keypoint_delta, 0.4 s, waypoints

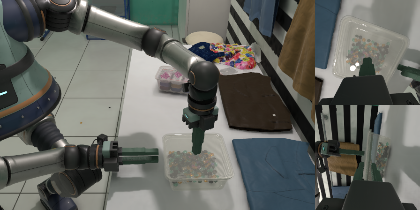R -7 591 601, 100 1 4, -1 100 0, 18. L 109 567 602, 0 100 1, -90 0 -43, 0. Camera 656, 0 57 82, 100 0 0

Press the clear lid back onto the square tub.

R500499500 L500475500500500500500500500
